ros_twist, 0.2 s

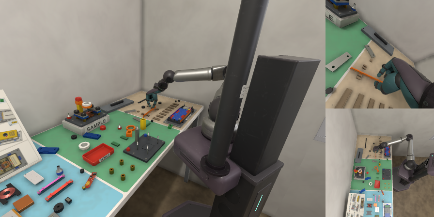R 584 29 56, -2 -1 -100, 89 45 -2, 5, tips 15 32 124, 16 61 125, 6 44 74, -10 40 66, -21 39 59. Base. Camera -301 518 487, 77 -50 -41, -52 -85 6

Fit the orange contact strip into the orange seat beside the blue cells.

twist: {linear: {x: 0.009, y: 0.028, z: -0.015}, angular: {x: -0.01, y: -0.03, z: 0.02}}
gripper: {position: 0.005}
thumb: {thumb_x: 0.000, thumb_y: 0.000, thumb_z: 0.000}
index: {index_x: 0.000, index_y: 0.000, index_z: 0.000}
middle: {middle_x: 0.000, middle_y: 0.000, middle_z: 0.000}
ring: {ring_x: 0.000, ring_y: 0.000, ring_z: 0.000}
little: {little_x: 0.000, little_y: 0.000, little_z: 0.000}
cmd_vel: {linear: {x: 0.000, y: 0.000}, angular: {z: 0.00}}
